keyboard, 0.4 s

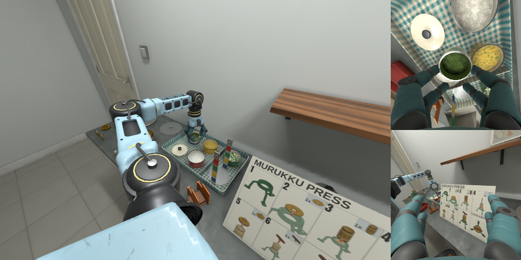R 362 252 -146, -6 15 99, 97 26 2, 112, tips 19 -66 131, 19 66 131, -19 66 131, -19 -66 131. L 6 461 563, 5 99 -9, 91 -1 42, 50, tips 18 32 131, 19 -34 131, -19 -21 129, -19 21 129. Base. Head 66 36. Camera 1400, 0 59 81, 100 0 0

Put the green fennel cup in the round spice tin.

L> a95 f5 w7 q1 x15 thumb 0 3 1 index 0 -3 1 middle 0 -4 1 ring 0 4 1
